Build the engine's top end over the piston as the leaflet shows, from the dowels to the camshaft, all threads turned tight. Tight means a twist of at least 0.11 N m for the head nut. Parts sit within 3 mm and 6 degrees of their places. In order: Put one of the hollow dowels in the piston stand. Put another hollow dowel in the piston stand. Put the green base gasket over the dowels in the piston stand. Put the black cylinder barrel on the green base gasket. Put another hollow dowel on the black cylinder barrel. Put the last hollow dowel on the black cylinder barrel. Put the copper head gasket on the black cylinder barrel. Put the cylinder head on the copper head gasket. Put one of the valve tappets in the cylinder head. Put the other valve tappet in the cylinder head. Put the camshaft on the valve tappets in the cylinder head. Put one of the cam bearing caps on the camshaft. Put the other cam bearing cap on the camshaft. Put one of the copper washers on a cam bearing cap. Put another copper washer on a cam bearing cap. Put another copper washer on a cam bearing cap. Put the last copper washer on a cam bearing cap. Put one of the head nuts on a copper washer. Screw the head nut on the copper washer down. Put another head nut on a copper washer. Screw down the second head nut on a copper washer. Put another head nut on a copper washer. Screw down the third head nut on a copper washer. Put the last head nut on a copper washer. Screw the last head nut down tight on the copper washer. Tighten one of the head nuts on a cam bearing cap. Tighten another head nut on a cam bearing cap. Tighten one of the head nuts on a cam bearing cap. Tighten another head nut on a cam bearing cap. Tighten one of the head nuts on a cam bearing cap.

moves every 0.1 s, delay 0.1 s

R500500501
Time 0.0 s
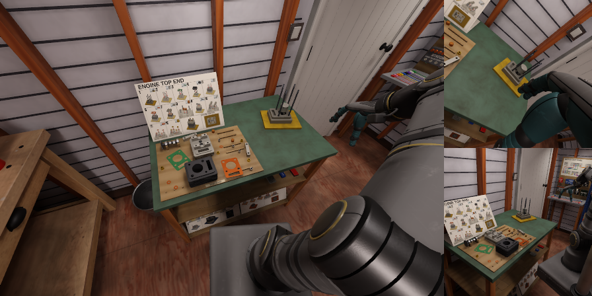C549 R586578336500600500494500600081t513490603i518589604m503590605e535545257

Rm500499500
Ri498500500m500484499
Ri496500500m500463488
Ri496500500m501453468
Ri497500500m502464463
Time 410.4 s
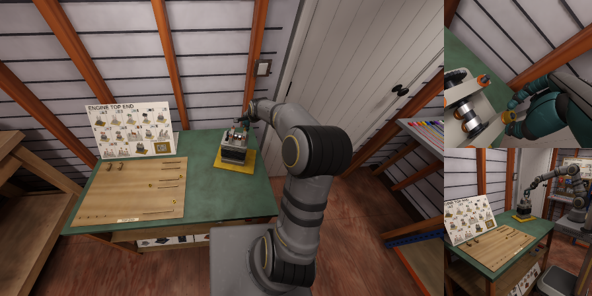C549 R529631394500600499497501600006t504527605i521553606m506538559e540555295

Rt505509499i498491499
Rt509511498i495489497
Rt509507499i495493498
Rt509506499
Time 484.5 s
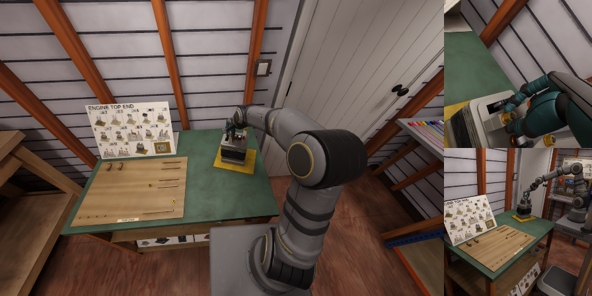C549 R511631383500600500472500596000t506530605i521544604m506538558e541552290

hold
Rt507513495
Ri497491495
Rt505515494
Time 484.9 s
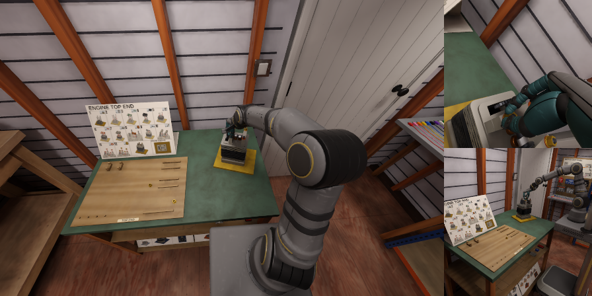C549 R511631383500600500472500596000t514529605i519544604m506538558e541552290

Rt504515494i497490495
Rt502515494i498489495
hold
Rt495503498i501491496
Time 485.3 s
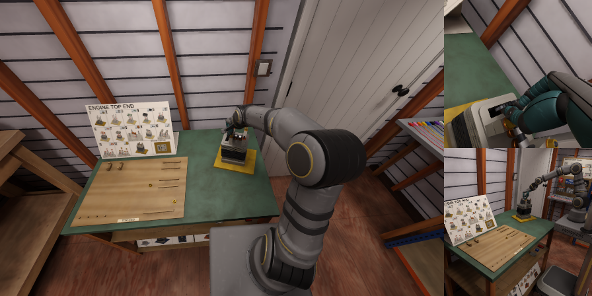C549 R511628381500600500471500596000t520541600i514543603m506538558e543549288

Rt496496501i501497499
Rt496487503i499506501
Rt496484504i499509501
hold
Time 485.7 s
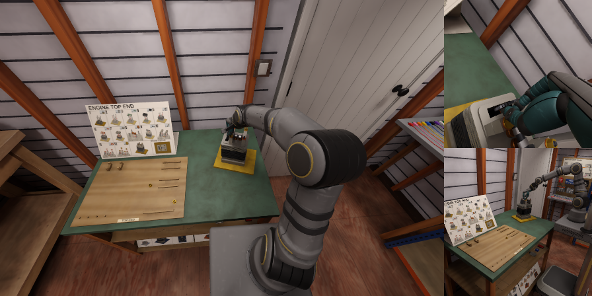C549 R512628381500600500471500596000t520536601i514547604m506538558e543549288

Rt496492502
Rt496497500i500502500
Ri501501500
Rt501500500i500499500
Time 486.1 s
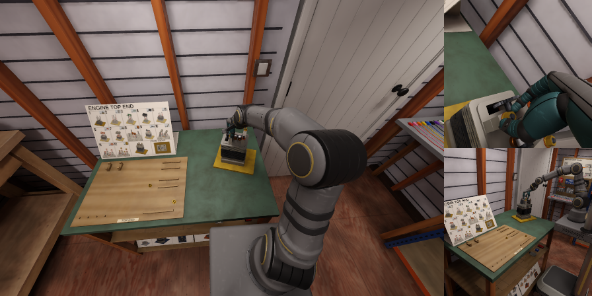C549 R511631383500600500472500596008t515525604i514553604m506538558e541552290

Rt499500501i499500501m500500502
Rt498500501
Rt497498501i499503501
R501493500t498498500i500502500m499500502
R500484500t499500500i500501500
R492483497500499500500t500498500i500502500m500500501
